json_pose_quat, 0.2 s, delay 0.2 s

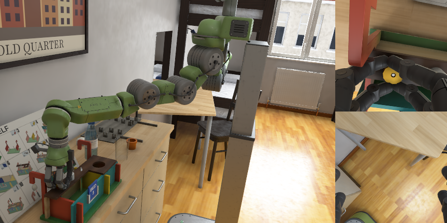R 161 -720 226, 34 -28 -90, -71 -71 -5, 126, tips 18 -74 147, 18 74 147, -18 74 147, -18 -74 147. L 445 670 113, 1 -1 -100, 15 -99 1, 0, tips 20 2 141, 18 -10 146, -18 -4 143, -18 9 146. Base. Camera -92 1393 686, 24 -92 -32, -96 -28 9
{"right": {"position": [0.161, -0.720, 0.226], "rotation": [0.065, 0.898, -0.378, 0.218], "gripper": 0.126, "thumb": [0.018, -0.074, 0.147], "index": [0.018, 0.074, 0.147], "middle": [-0.018, 0.074, 0.147], "ring": [-0.018, -0.074, 0.147]}, "left": {"position": [0.445, 0.670, 0.113], "rotation": [0.003, 0.997, 0.075, 0.004], "gripper": 0.000, "thumb": [0.020, 0.002, 0.141], "index": [0.018, -0.010, 0.146], "middle": [-0.018, -0.004, 0.143], "ring": [-0.018, 0.009, 0.146]}, "base": [0.000, 0.000, 0.000]}

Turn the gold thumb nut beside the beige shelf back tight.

{"right": {"position": [0.161, -0.721, 0.226], "rotation": [0.064, 0.898, -0.378, 0.218]}, "left": {"position": [0.445, 0.668, 0.112], "rotation": [0.004, 0.992, 0.128, 0.003], "gripper": 0.019, "thumb": [0.019, 0.018, 0.146], "index": [0.018, -0.017, 0.147], "middle": [-0.018, -0.018, 0.146], "ring": [-0.018, 0.017, 0.146]}}
